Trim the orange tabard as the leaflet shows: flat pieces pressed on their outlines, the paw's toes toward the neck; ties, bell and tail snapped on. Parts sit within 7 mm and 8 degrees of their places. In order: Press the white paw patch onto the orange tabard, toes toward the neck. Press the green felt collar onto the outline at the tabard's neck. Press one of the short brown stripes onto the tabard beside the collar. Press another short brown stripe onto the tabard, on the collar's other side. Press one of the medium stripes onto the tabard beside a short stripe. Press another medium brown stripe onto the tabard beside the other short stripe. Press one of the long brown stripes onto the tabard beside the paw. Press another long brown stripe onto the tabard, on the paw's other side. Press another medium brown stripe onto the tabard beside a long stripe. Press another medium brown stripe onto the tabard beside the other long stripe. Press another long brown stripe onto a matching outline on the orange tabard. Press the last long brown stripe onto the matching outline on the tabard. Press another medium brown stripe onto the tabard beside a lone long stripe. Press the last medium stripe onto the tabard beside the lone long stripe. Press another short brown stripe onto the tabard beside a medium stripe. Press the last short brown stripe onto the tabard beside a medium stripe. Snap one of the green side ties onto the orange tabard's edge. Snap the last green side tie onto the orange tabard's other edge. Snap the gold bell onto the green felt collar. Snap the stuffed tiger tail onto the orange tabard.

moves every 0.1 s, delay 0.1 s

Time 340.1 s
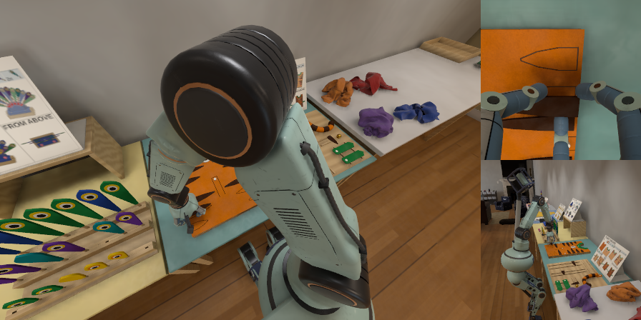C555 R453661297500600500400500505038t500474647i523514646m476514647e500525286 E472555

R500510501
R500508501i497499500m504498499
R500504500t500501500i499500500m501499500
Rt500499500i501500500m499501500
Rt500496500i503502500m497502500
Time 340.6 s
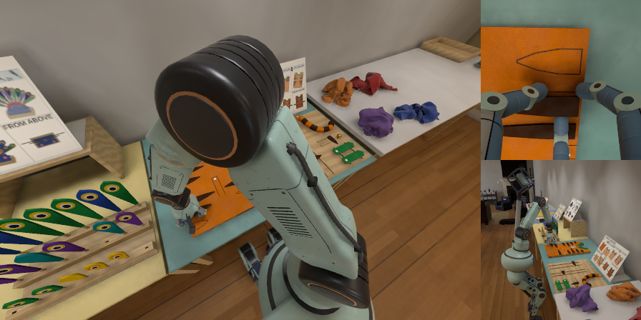C555 R453665297500600500400500504039t500474647i524514646m475515647e497527287 E472555

hold
hold
R500499500t500498500i500500499m500499500
R500495500i500499500
R500491502
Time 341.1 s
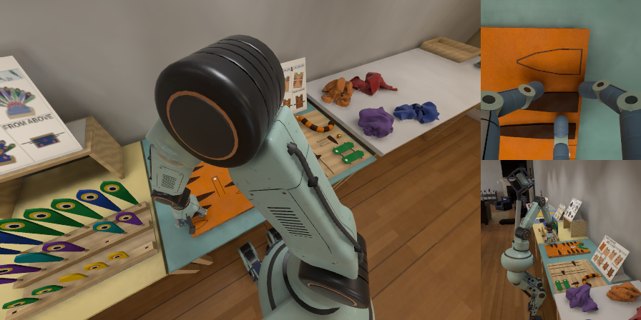C555 R453664297500600500400500504046t500469647i526515646m473516647e498526287 E472555

R502493509i501500501
R504497516
R505501517
R504504514
R502507508
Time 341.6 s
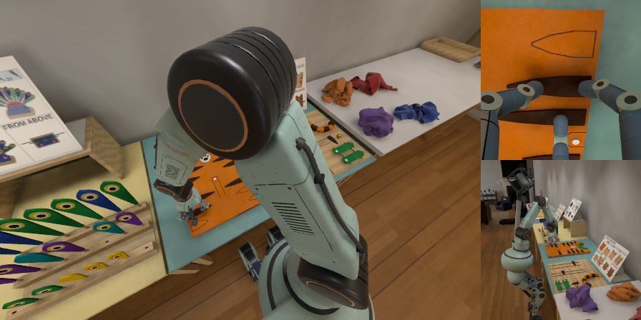C555 R455663304500600500400500504046t500469647i527516647m473515647e499526289 E472555

R500509503
R500507500
Rm500501500
Ri499500500
hold
R500504500i499500500
R501495501
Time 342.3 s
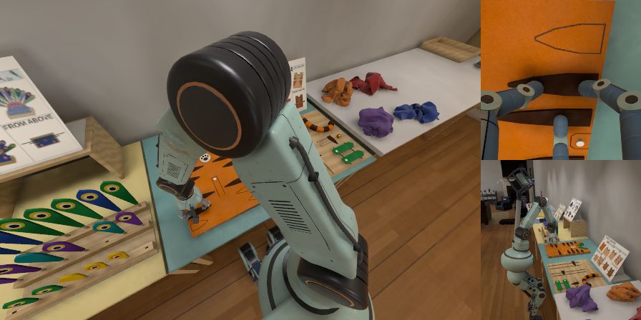C555 R455664305500600500400500504046t500469646i527515646m473515646e498527290 E472555

R504486504500499500500t500501500m501500500
R517480514500497500500t500501500
R530482526500494500500
R538489535500491500500
R540496537500489499500
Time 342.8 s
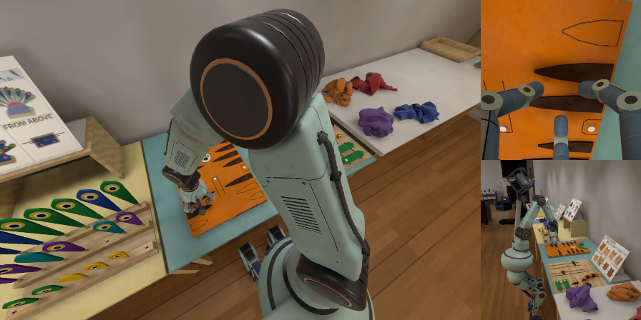C555 R462657311500600500400500499045t500470647i527515646m474515646e507522290 E472555

R541499537500487499500
R541500537501487500500
R541500537501487500500
R542500537501487499500
R542500537501487499500
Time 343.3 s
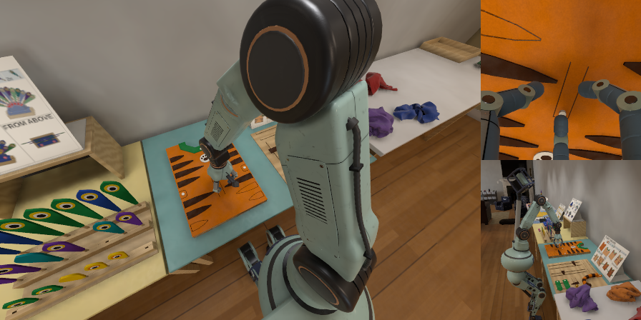C555 R484656331499600499403499476045t500470647i527515646m474515646e517520297 E472555

R542500538501487499500
R542501537501487499500
R542501537501487499500
R542500538501487499500
R541500537501487499500
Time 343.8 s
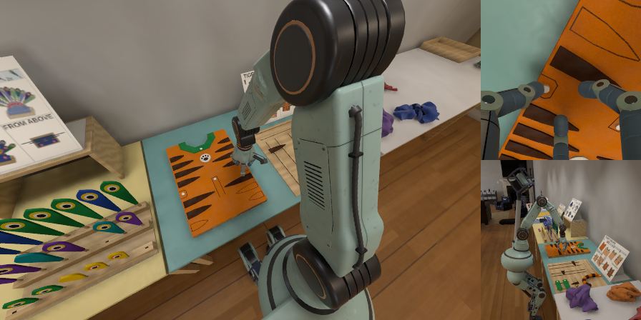C555 R507656351499600500412499453045t500470647i527515646m474515646e526522304 E472555

R541500537500487499500
R541500536500487499500
R541500537501487499500
R542501537501487499500
R540504536501487499500
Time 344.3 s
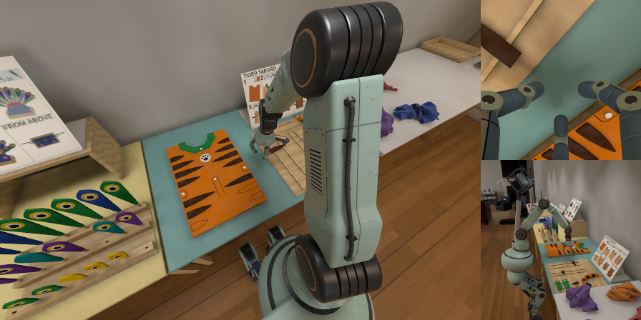C555 R529656371500600499426499433045t500470647i527515646m474515646e534527315 E472555

R537507534501488500500
R529510526501491500500
R520511517501494499500
R509508508
hold
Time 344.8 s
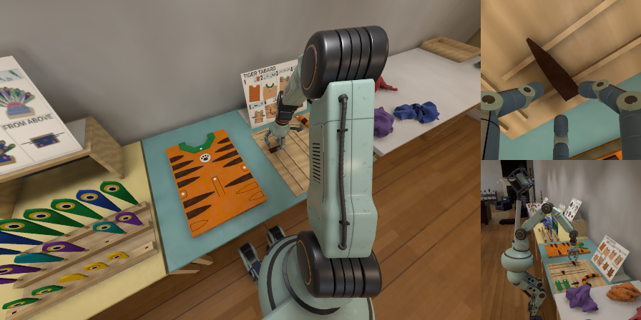C555 R547660387500600500440500420045t500470647i527515646m474515646e542536325 E472555

R500500500
hold
R500501500
R500509500500499500500
R500517501500498500500
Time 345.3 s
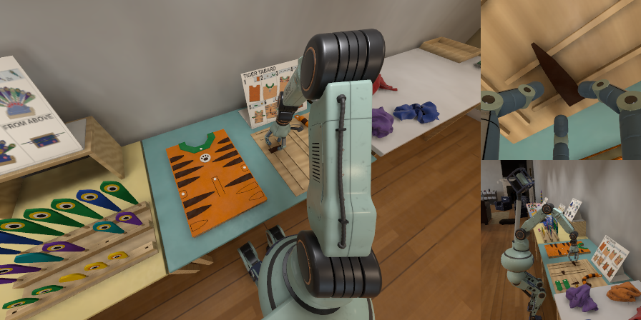C555 R547661387500600500440500420045t500470647i527515646m474515646e542536326 E472555

R500518501
R500513500
R500509500
R500506500
R500504500
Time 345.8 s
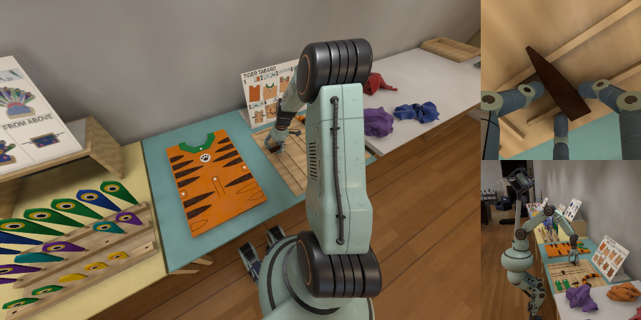C555 R547669388500600500442500419045t500470647i527515646m474515646e542541329 E472555

hold
hold
Rt500505500i496498500m504497500
hold
Rt500505500i496498500m504498500
Rt500501499i499499499m502499499
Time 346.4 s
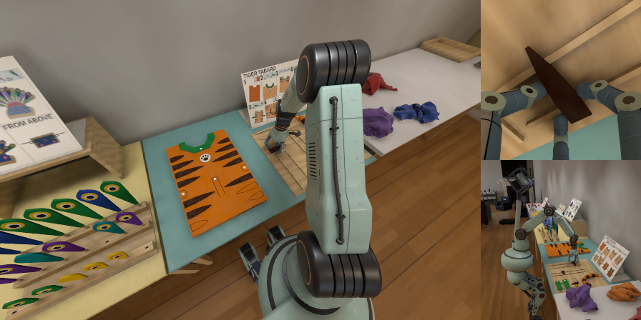C555 R547669388500600500442500419040t500473647i525514647m476514647e542541330 E472555

R500500500t500503499i496497498m505497498
hold
hold
R500496500t500502499m504498499
R500492500
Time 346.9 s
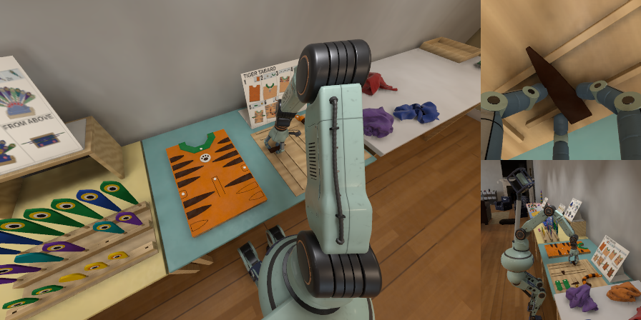C555 R547669388500600500442500419038t500475646i524514646m477514646e542541329 E472555

R500488499500501500500
R499485498500504500500m503499499
R496482493500513500500
R493481488499522500500
R490483483499529500500
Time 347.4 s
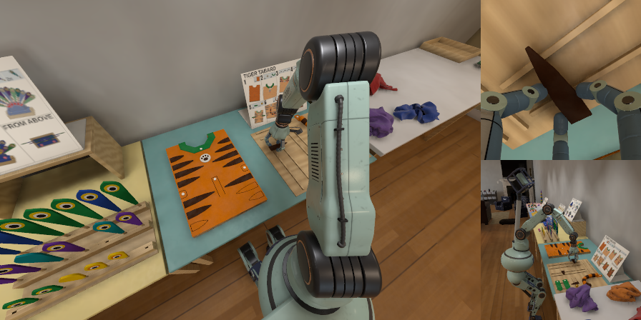C555 R546661385500600501431501427037t500474646i524514646m477513646e541534324 E472555

R488487479500533500500
R486492477500534501500
R486495477499534501500
R486498476499534500500
R486500476499534500500
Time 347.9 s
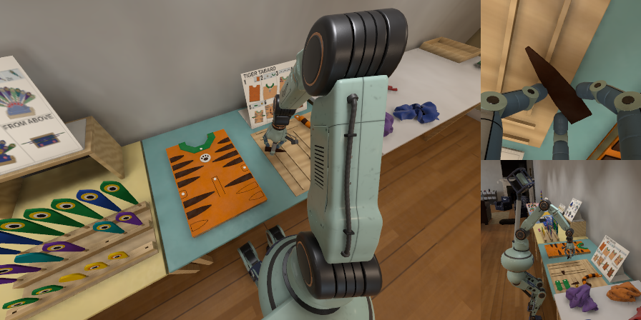C555 R539656374500600500402500481037t500474646i524514646m477513646e538527315 E472555

R486500476500534500500
R486500476500534500500
R486500476499534501500
R486500476499535501500
R486500475499534500500
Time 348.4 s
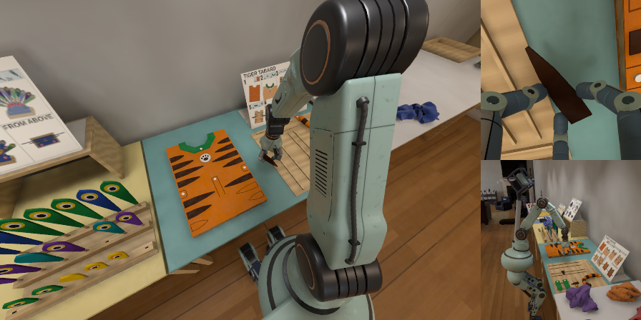C555 R531656361500600500410500544037t500474646i524514646m477513646e535522308 E472555

R486500476500534500500
R486500475500534501500
R486500476500534501500
R486500475499535500500
R486500476499534500500
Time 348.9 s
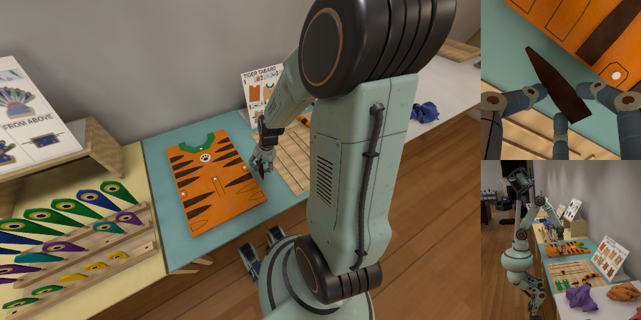C555 R524656349500600501449500586037t500474646i524514646m477513646e533519302 E472555

R485501476499534501500i495498499m503500499
R484501477500535501500
R486503478500534500500
R487505479500534501500i496497499
R490506481499534501500
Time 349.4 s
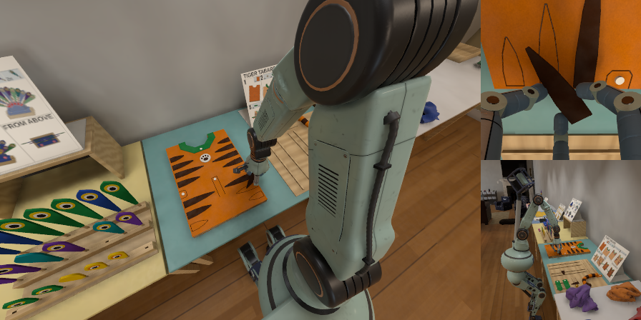C555 R516657336501600501511499599037t500475646i524514646m477513646e530517297 E472555

R493506485499532501500
R495506489500525500500
R496505493500516500500i495498498
R498503496500507500500
R500501499500502500500
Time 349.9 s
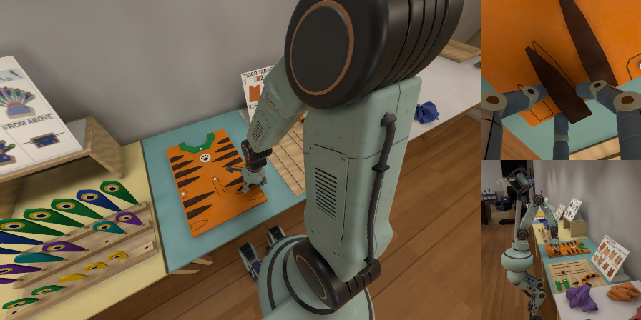C555 R513660328500600500557500582037t500475646i524514647m477513646e528517296 E472555

hold
hold
R500505500500501501500
R500511500
R500511500500501500500
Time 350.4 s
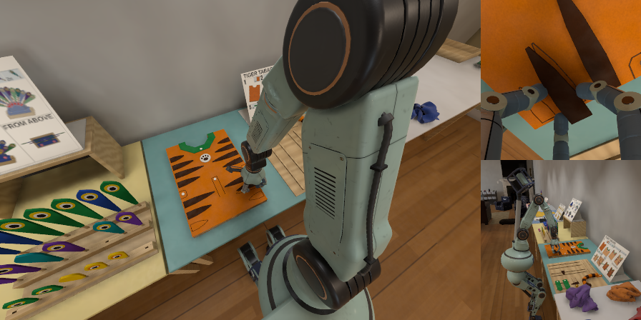C555 R513661328500600500560500580037t500475646i524514646m477513646e527517297 E472555

R499508500t500501500i497498499m502500500
Ri499499500m501500500
Rt500499500i501501500m499501500
Rt500497500i502501500m498501500
Ri502501500
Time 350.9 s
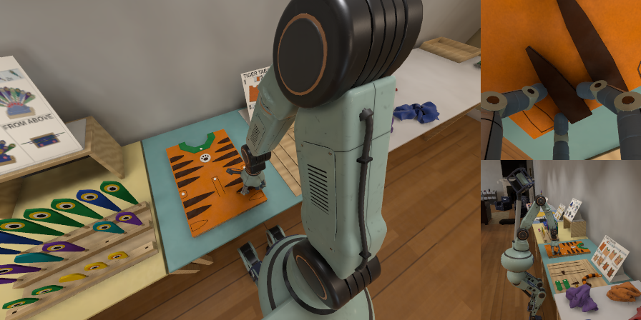C555 R512664328500600500560500580039t500474646i525515647m477514647e525520300 E472555

hold
Rt500498500i500500499
R500495500i500499500m499500500
R500491501i500499500
R497493505i500500501
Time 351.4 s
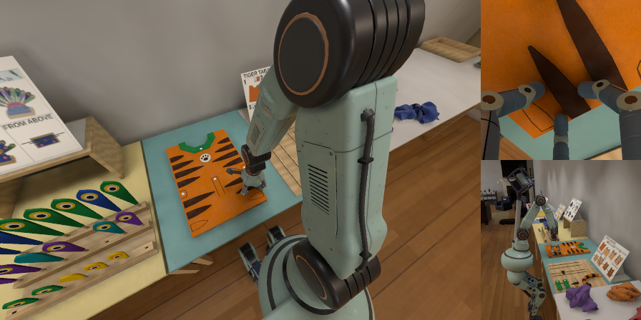C555 R512663328500600500560500580043t500470646i526515646m475515647e526519299 E472555

R493497510
R491501511
R493504509
R497507504
R499509501
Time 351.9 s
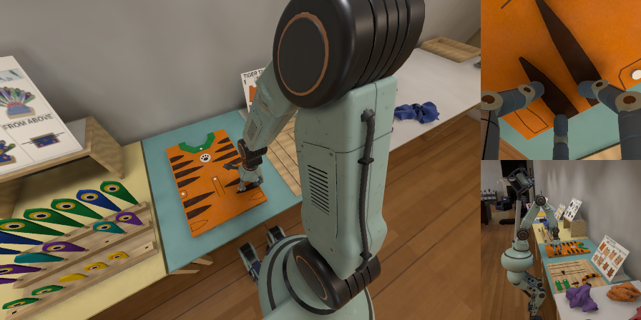C555 R509662332500600500560500580044t500470646i526515647m474515647e525520300 E472555

R500507500
R500505500m500501500
hold
Rt500499501i501501500m500501501
R500503500
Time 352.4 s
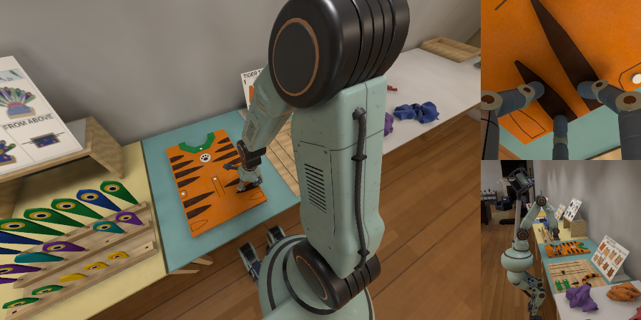C555 R509664333500600501560500580044t500470646i526515646m474515646e524521302 E472555

R501495500
R504486502t500503500i498498500m503499501
R518480509500502500500t500504499i496497499m504498499
R533481516500504500500t500505499i495497499m504497499
R543488520500505500500t500502500i499500500
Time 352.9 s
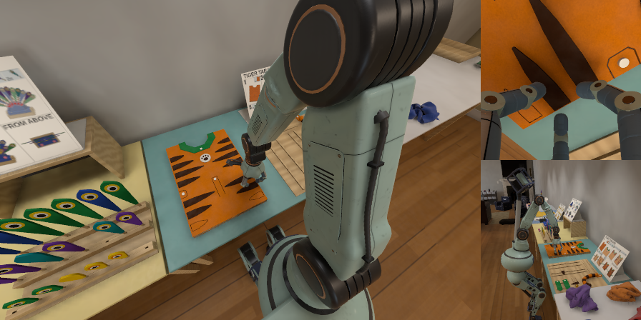C555 R517657336500600500563500578037t500473646i523513646m477513646e530517297 E472555

R547495520500507499500t500503499i498499499m504498499
R549499520500508499500t500499501i501501501m499501501
R549500520500508499500
R550500521500508499500m498501501
R549501521500507499500
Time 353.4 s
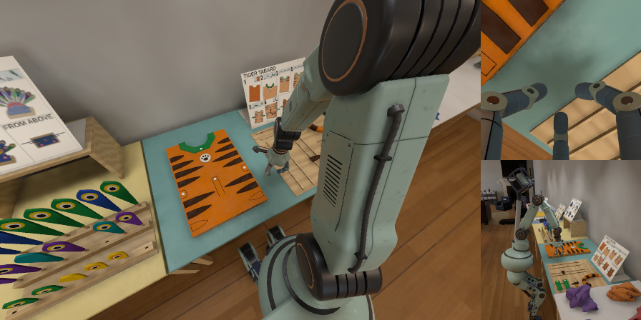C555 R540655346499600500572501570038t500473647i523514646m477513647e538517301 E472555

R549501521500507499500
R549500521500508499500
R548500521500508499500
R548500521501508499500
R548500521501508499500
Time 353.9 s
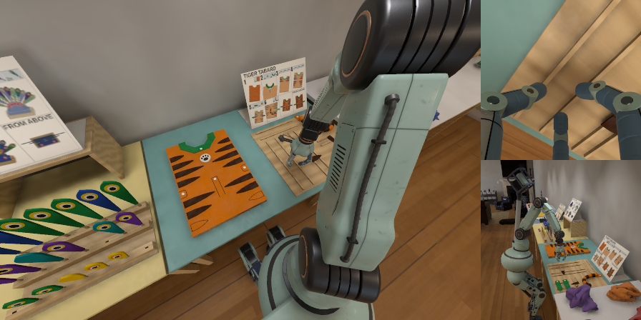C555 R566655358499600500581501559038t500473647i524514647m477513647e548521309 E472555

R548501521500507499500
R546505521500507499500
R544509520500507499500
R533511514500506499500
R521511509
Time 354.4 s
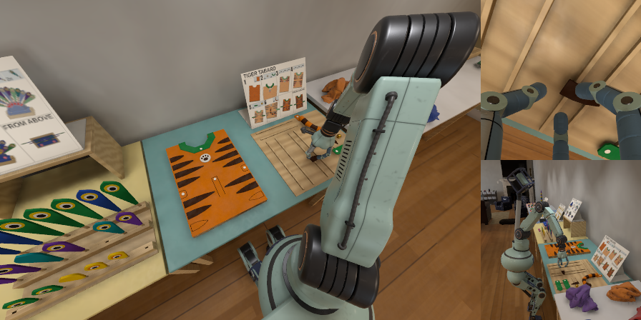C555 R591658368499600499588501547038t500473647i524514647m477513647e561529317 E472555

R510508504501502499500
hold
hold
hold
R500509500
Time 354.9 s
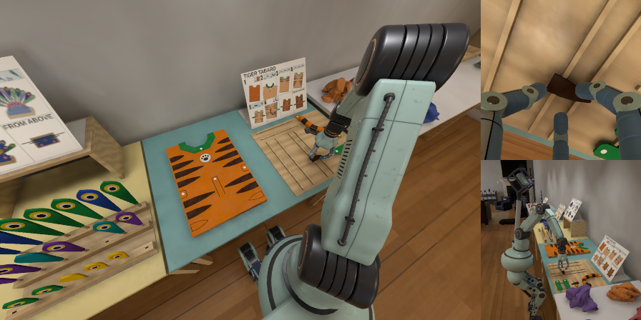C555 R595661370500600500589500545038t500473647i524514647m477513647e564532320 E472555

R499517500
R499518501
R500514500
R500509500
R500506500
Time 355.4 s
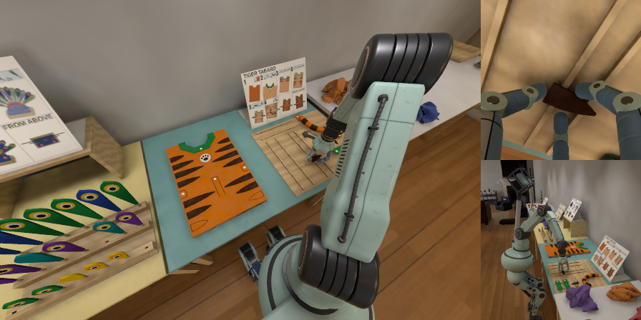C555 R595668370500600500589500545038t500473647i524514647m477513647e566536324 E472555

R500504500
hold
hold
Rt500506500i496497500m505497500
hold
Rt500506500i496497500m505497500
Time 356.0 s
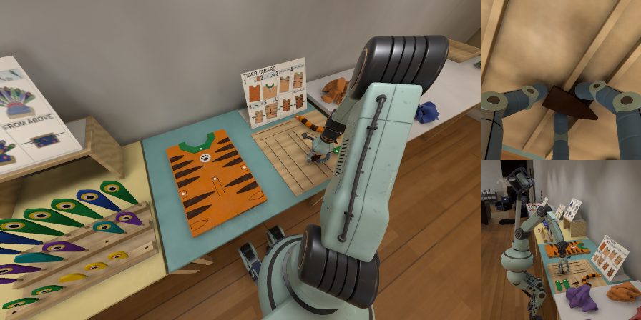C555 R595669370500600500589500545033t500476647i522513647m479512647e566537325 E472555

Rt500503499i498499499m502499499
Rt500505498i495497498m505497498
Rm505497497
Rt500504498
hold
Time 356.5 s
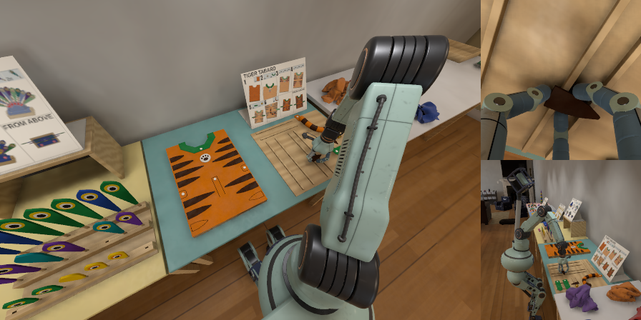C555 R595669370500600500589500545030t500478647i521512647m480511647e566537325 E472555

hold
hold
R499490499
R497479498
R486472492
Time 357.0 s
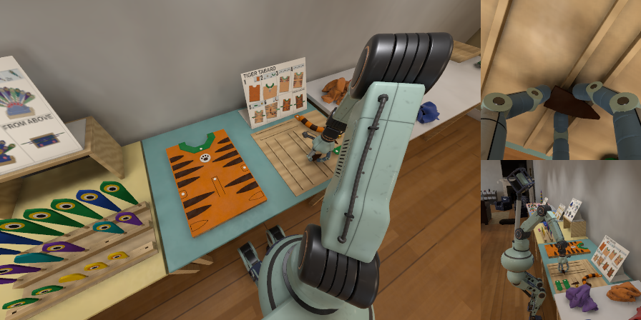C555 R594666370500600500589500545030t500478647i521512647m480511646e565536324 E472555

R474471485
R463479478t500503499i494498498
R457489474
R455497473
R454500473
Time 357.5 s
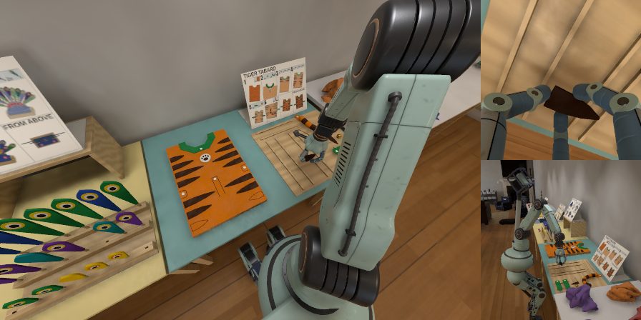C555 R577655360501600501589499545030t500478647i521512647m480511646e555524312 E472555

R453500475499501501500
R452500476
R451500479
R450500482
R448500485i495497498m505499499
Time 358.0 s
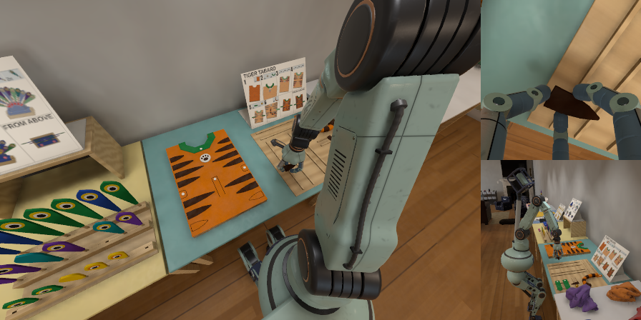C555 R551655347501600500590499544030t500478647i521512647m480511646e543518303 E472555

R447500487
R447500487
R448500486500501501500
R449500484
R450500481
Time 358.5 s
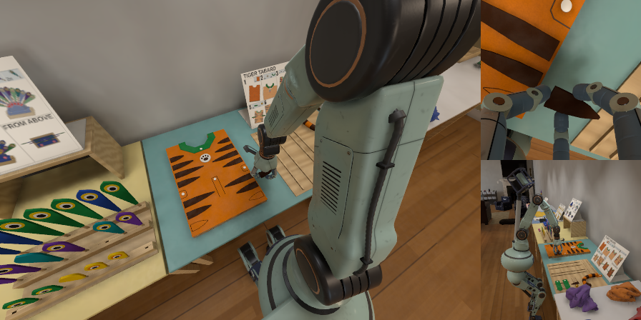C555 R520656338501600501590499543030t500478647i521512647m480512647e531516297 E472555

R450500478
R451500475i495498498m505497498
R454500472499501501500
R455501470
R457501467
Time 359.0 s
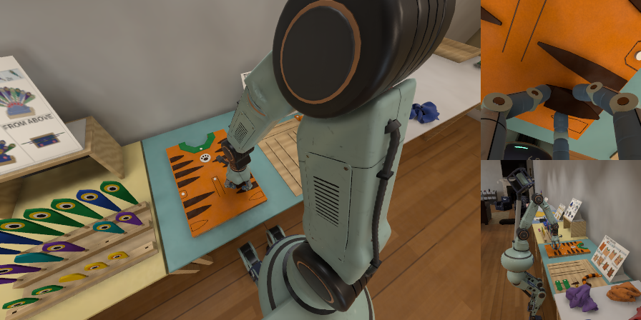C555 R495656324501600501590499543030t500478647i521512647m480512647e523516292 E472555

R459500464
R461500462
R462500461
R463500460499501501500
R463501461
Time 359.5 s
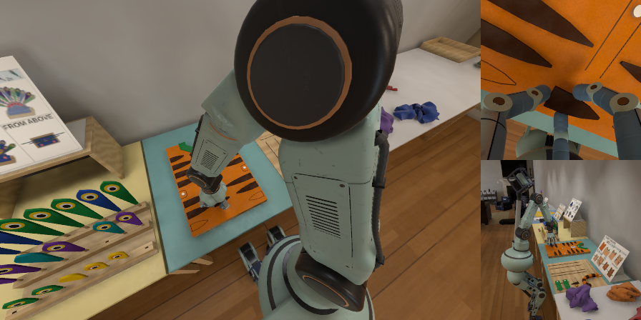C555 R474655303501600501591499542030t500478647i521512647m480512647e514517285 E472555

R462504464
R462507468
R470510477
R479511485
R490507493
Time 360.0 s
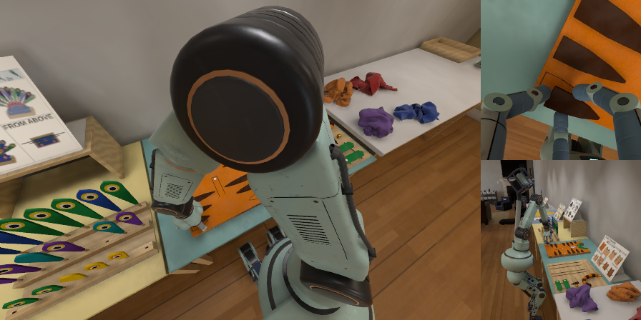C555 R458659289501600501591499542030t500478647i521512647m480512647e504521282 E472555

R497503498
hold
hold
R499506500
R499511500500499500500
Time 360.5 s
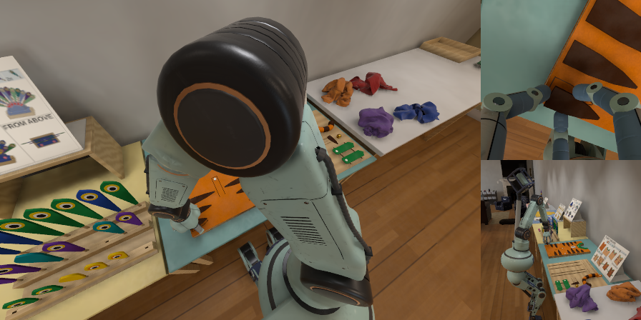C555 R456661287500600500591500542030t500478647i521512647m480512647e500523282 E472555

R499511501
R499508501t500502499i496498498m505499498
R500504500t500501500i499499500m502500500
Rt500499500i501501500m499500500
Rt500497500i503502500m497501500
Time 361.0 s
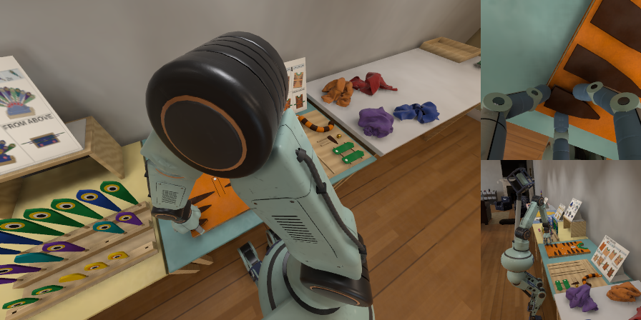C555 R456665287500600500590500543031t500478647i521512647m480512647e497525283 E472555

Rt500496500m496502500
hold
Rt500498500i500499500m499501500
Ri499499500
R500499500
R500495500
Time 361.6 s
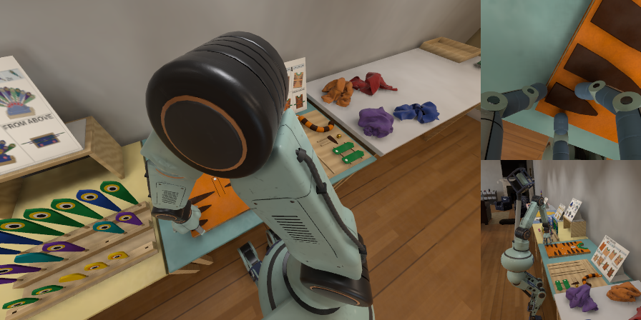C555 R456665287500600500590500543038t500474647i523513647m476514647e498525283 E472555

R500491499
R503492494
R506497488
R506501487
R505504489
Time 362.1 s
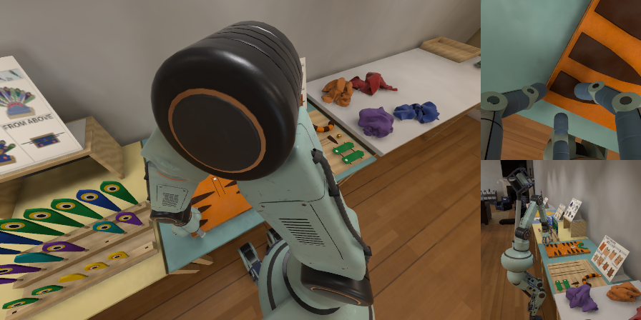C555 R458662284500600500590500543038t500473647i523513647m476514647e500523281 E472555

R502507495
R501510498
R500507500
Ri501500501
hold
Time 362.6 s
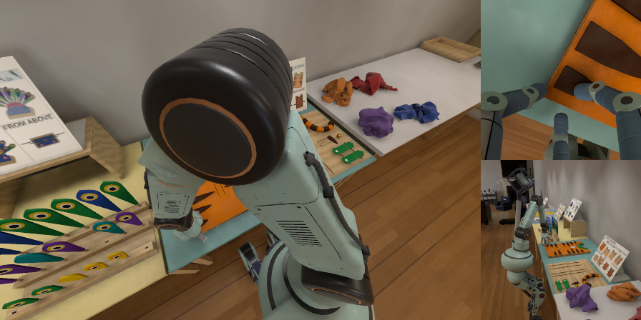C555 R458664282500600501590500543037t500473647i522513645m476514647e498524280 E472555

Ri502501502
R501503499
R501498499
R500491499
R500482500
R500476500i499500500
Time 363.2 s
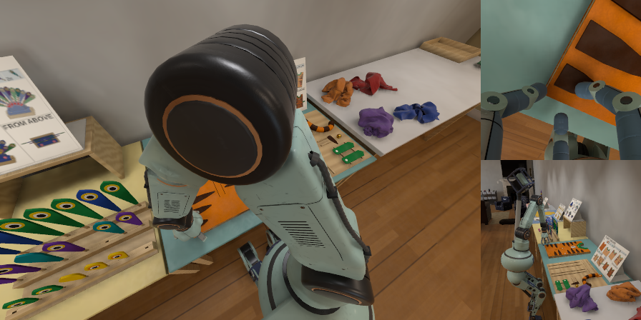C555 R459663282500600501590499543038t500473647i524514647m476514647e500523280 E472555

R501479500
R500485500
R500492500
hold
hold
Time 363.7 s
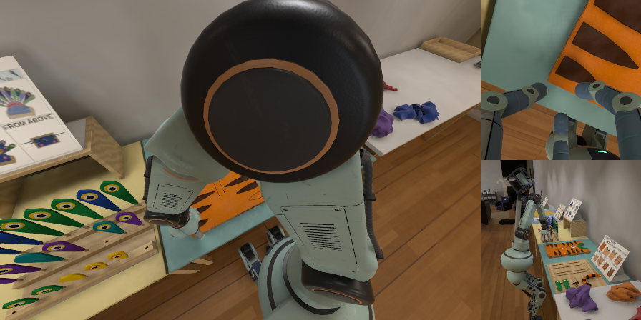C555 R459653282500600500590500543038t500473647i523514647m476514647e507518278 E472555

hold
B500498500
B500495500
R500500500 B501489500
B501483500
B502478500
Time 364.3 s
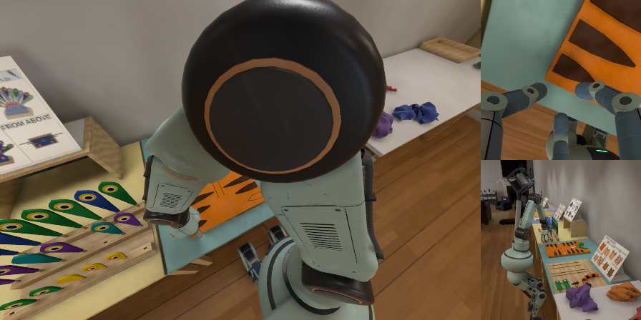C555 R459653282500600500590499543038t500473647i523514647m476514647e508518279 E472555

B502473500
B502469501
B502467501
B502466500
B502465500
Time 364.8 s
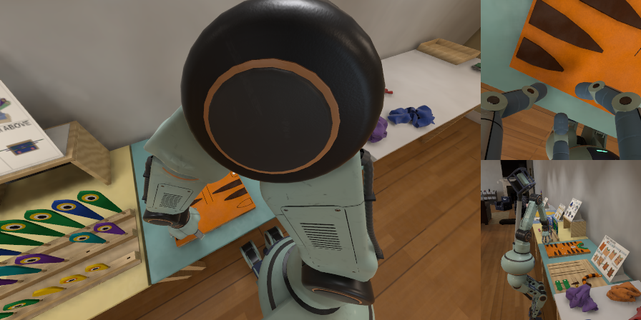C555 R459653282500600500590500543038t500473647i523514647m476514647e507518278 E472555

B503465500
B503466500
B502468500
B502471501
B502474501
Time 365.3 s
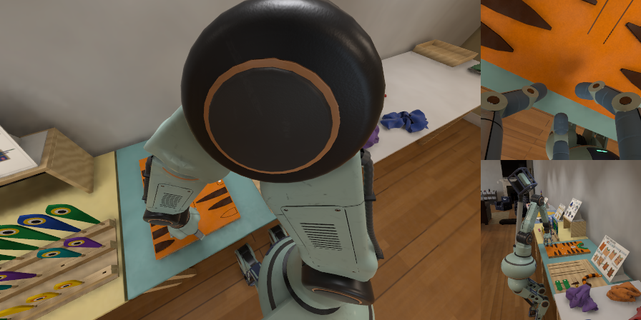C555 R459653282500600500590500543038t500473647i523514647m476514647e508518279 E472555

B501479500
B501485500
B501490500
hold
hold
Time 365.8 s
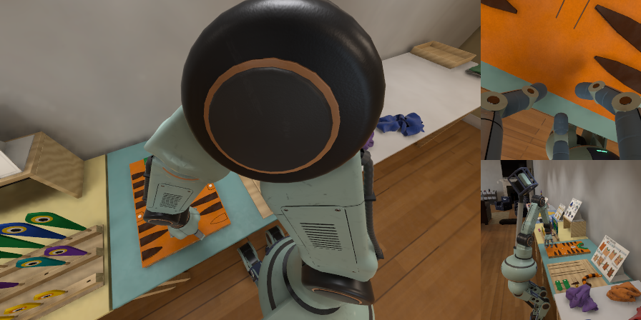C555 R459653282500600500590500543038t500473647i523514647m476514647e507518278 E472555

hold
hold
hold
R507500507500501500500t500496500i503502500m497501500
R515501516499502500500t500484500i513508500m487507500
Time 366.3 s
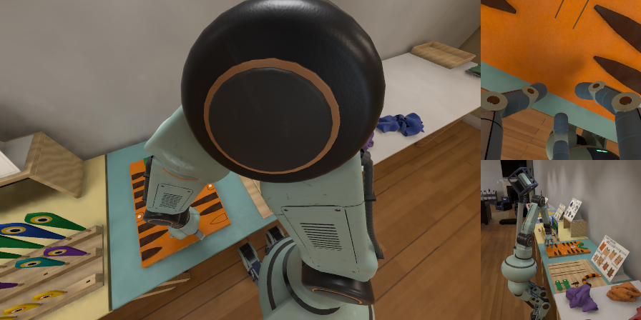C555 R459653282500600500590500543038t500473647i523514647m476514647e507518278 E472555

R523501527499504500500t500481499i516509499m484509499
R528501536499506500500t500486499
R531502541498507500500
R532502543498508500500
R533502542499507500500
